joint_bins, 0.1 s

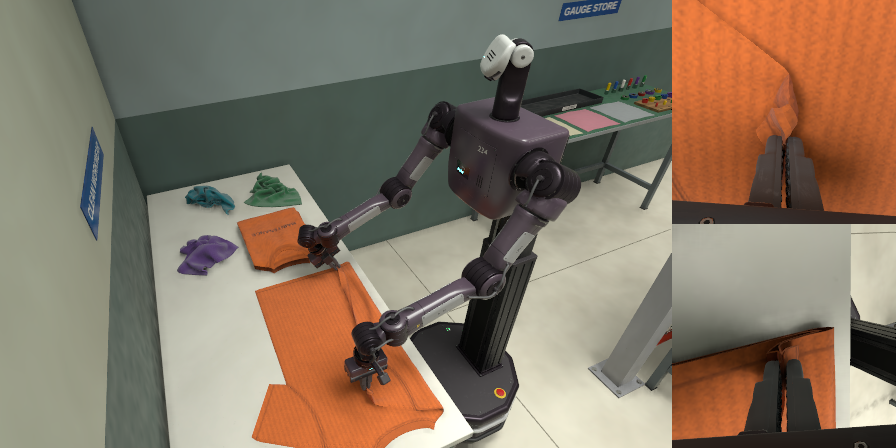R joints 30 4 -9 46 33 -108 -120, 473 -265 830, -50 1 -87, -87 1 50, 4. L joints 30 2 1 52 -8 -81 -84, 595 233 833, 1 0 -100, 100 0 1, 3. Torso joints 863. Base. Camera 911 842 1921, -30 -74 -60, -92 39 -3

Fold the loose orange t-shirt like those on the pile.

128 128 128 128 128 128 128 48 129 128 128 127 128 128 128 47 128 128 128 128
